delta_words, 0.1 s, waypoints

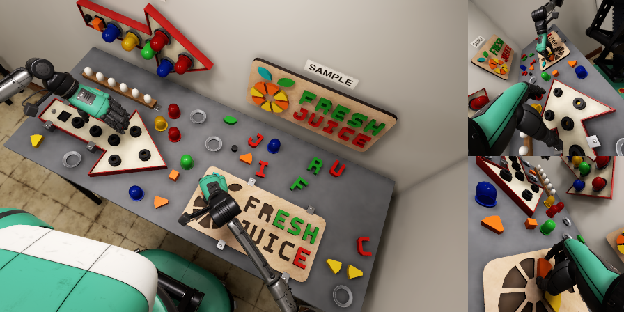R -19 934 279, 0 100 2, -32 -2 95, 23, tips 15 21 124, 15 72 125, 7 45 63, -10 42 56, -22 42 51. L -332 813 454, 1 100 1, -96 1 27, 96, tips 15 12 123, 21 -106 124, 4 -106 125, -13 -107 122, -28 -104 102. Base. Camera 960, 6 91 41, 100 -7 0

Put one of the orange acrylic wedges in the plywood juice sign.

R right 0 tipaway 0 close 14t500501500i500500501m500499501r500499501l501499501 L right 1 up 1 tipaway 0 B500500500
